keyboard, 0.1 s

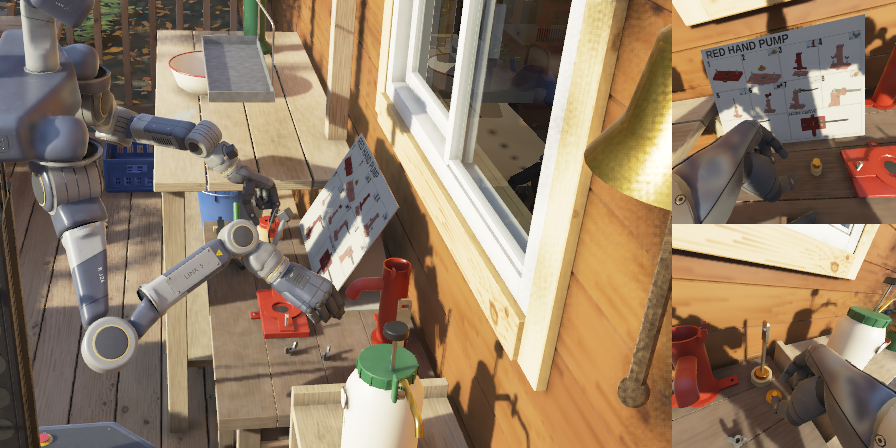R 48 967 1471, 41 87 29, 78 -17 -60, 12, tips 15 28 124, 15 65 124, 6 44 74, -10 40 66, -21 39 59. L -110 1000 1906, 19 91 -38, -89 0 -45, 12, tips 15 -28 124, 15 -66 124, 6 -44 74, -10 -40 66, -22 -39 59. Base. Camera 1132, 3 47 88, 100 -6 0

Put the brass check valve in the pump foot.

R> d2 f8 s3 i1 e4 z5 L> w1 z4
